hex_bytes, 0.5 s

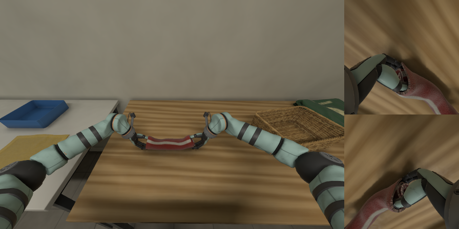R 92 503 377, -92 40 0, 40 91 -3, 48, tips 13 7 104, 18 68 105, 4 68 105. L -119 506 376, 92 40 1, 40 -92 4, 35, tips 13 -15 104, 17 -63 105, 3 -63 105. Base. Head 0 30. Camera 543, 0 64 77, 100 0 0

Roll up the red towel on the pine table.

80482578E7FF7E57F8C2980E91C7D48007507E77F978D7F380A7B072C81E82680B8D2800800800800800800800800800800800800800800
